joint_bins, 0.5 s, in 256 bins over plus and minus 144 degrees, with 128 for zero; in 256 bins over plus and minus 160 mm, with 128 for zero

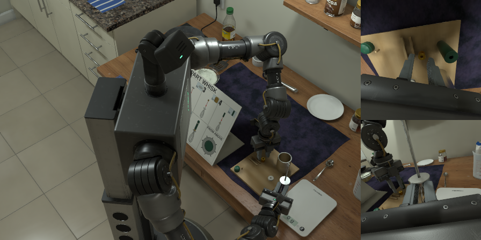R joints 22 24 -55 91 -16 13 -151, 493 36 159, 36 93 -2, 93 -36 -1, 13. L joints 82 30 -126 107 -53 -18 99, 423 235 55, 0 0 -100, 91 42 0, 28. Torso joints 820. Base. Camera 282 -963 1570, -11 66 -74, 99 13 -4

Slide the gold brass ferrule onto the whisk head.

128 128 128 128 128 128 128 0 127 128 128 127 129 128 127 64 128 128 128 128
